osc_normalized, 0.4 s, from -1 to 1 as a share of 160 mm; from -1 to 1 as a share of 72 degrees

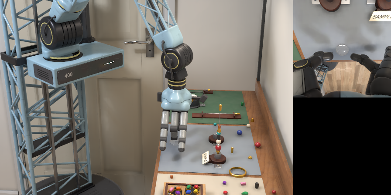R 642 57 37, 0 0 -100, 60 -80 0, 48, tips 0 -37 158, 30 125 157, 0 34 160, -30 125 157. Camera 1590 -970 765, -67 63 -39, 69 72 -2

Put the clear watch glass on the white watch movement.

[0.001, -0.003, -0.158, 0.000, 0.000, 0.000, 0.37, 0.000, 0.000, 0.000, 0.000, 0.000, 0.000, 0.000, 0.000, 0.000, 0.000, 0.000, 0.000]
